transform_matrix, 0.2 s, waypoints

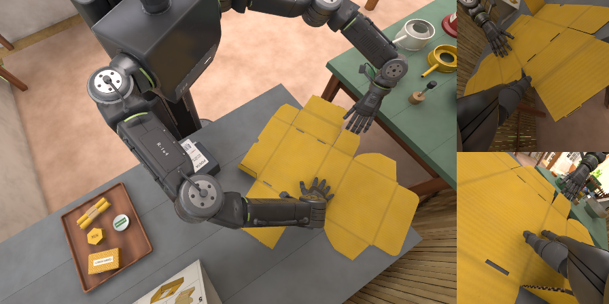R 586 -91 -1, -1 -15 -99, 14 98 -15, 43, tips 58 73 73, 29 123 78, 5 135 78, -19 124 78, -42 103 70. L 595 295 20, -1 18 -98, -7 98 18, 24, tips 47 -87 63, 23 -120 82, 2 -126 88, -15 -122 82, -33 -103 71. Base. Camera 489 -330 800, -25 29 -92, 83 55 -6
right matrix: -0.990 0.140 -0.015 0.586 0.140 0.978 -0.151 -0.091 -0.007 -0.152 -0.988 -0.001; gripper: 0.043; thumb: 0.058 0.073 0.073; index: 0.029 0.123 0.078; middle: 0.005 0.135 0.078; ring: -0.019 0.124 0.078; little: -0.042 0.103 0.070
left matrix: -0.997 -0.073 -0.012 0.595 -0.074 0.981 0.181 0.295 -0.001 0.181 -0.983 0.020; gripper: 0.024; thumb: 0.047 -0.087 0.063; index: 0.023 -0.120 0.082; middle: 0.002 -0.126 0.088; ring: -0.015 -0.122 0.082; little: -0.033 -0.103 0.071
base: 0.000 0.000 0.000

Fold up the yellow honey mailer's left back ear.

right matrix: -0.990 0.136 -0.031 0.585 0.139 0.968 -0.207 -0.093 0.002 -0.209 -0.978 -0.011; gripper: 0.028; thumb: 0.058 0.074 0.073; index: 0.029 0.121 0.080; middle: 0.004 0.120 0.095; ring: -0.018 0.122 0.081; little: -0.042 0.104 0.069
left matrix: -0.997 -0.071 -0.015 0.593 -0.072 0.982 0.177 0.275 0.002 0.178 -0.984 0.051; gripper: 0.025; index: 0.022 -0.121 0.081; middle: 0.004 -0.129 0.086; ring: -0.014 -0.121 0.083; little: -0.033 -0.103 0.072
